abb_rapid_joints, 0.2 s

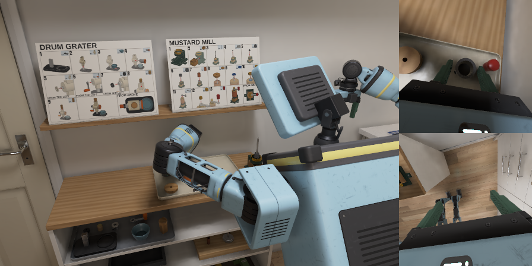R joints 163 58 -95 100 118 -115 47, 437 -334 275, 0 0 -100, 0 -100 0, 110. L joints 132 43 -107 80 67 -102 -57, 607 438 34, 2 62 -79, 100 -2 0, 58. Torso joints 329. Base. Camera -441 551 674, 89 -23 -40, -26 -97 -1
T_ROB_R: MoveAbsJ [162.8,57.7,-94.5,99.7,117.9,-114.9,47.4], vmax, fine, tool0;
T_ROB_R: g_MoveTo 110.0;
T_ROB_L: MoveAbsJ [131.5,43.2,-107.3,79.8,66.9,-101.8,-57.1], vmax, fine, tool0;
T_ROB_L: g_MoveTo 58.0;
Set_torso [328.7];
Set_base [0.0,0.0,0.0];

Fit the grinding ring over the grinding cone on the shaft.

T_ROB_L: g_MoveTo 37.0;
Set_base [-0.1,0.1,0.0];
